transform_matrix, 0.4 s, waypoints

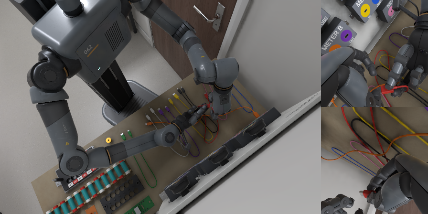R 542 69 108, 27 90 35, -4 37 -93, 2, tips 16 36 123, 24 54 125, 6 55 125, -14 43 56. L 565 78 139, -23 17 -96, -72 63 28, 15, tips 17 -25 108, 26 -68 109, 6 -44 75, -13 -40 66. Base. Camera 587 -229 911, -25 23 -94, 82 56 -8
right matrix: 0.961 -0.045 0.274 0.542 -0.239 0.371 0.897 0.069 -0.142 -0.928 0.345 0.108; gripper: 0.002; thumb: 0.016 0.036 0.123; index: 0.024 0.054 0.125; middle: 0.006 0.055 0.125; ring: -0.014 0.043 0.056
left matrix: -0.650 -0.723 -0.234 0.565 -0.760 0.629 0.165 0.078 0.027 0.285 -0.958 0.139; gripper: 0.015; thumb: 0.017 -0.025 0.108; index: 0.026 -0.068 0.109; middle: 0.006 -0.044 0.075; ring: -0.013 -0.040 0.066
base: 0.000 0.000 0.000

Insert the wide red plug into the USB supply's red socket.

right matrix: 0.850 -0.014 0.527 0.574 -0.505 0.264 0.822 0.087 -0.151 -0.964 0.217 0.075; gripper: 0.000; thumb: 0.022 0.075 0.102; index: 0.022 0.031 0.114; middle: 0.006 0.036 0.113; ring: -0.013 0.043 0.057
left matrix: -0.349 -0.891 -0.291 0.552 -0.932 0.362 0.009 0.110 0.098 0.274 -0.957 0.130; thumb: 0.017 -0.024 0.108
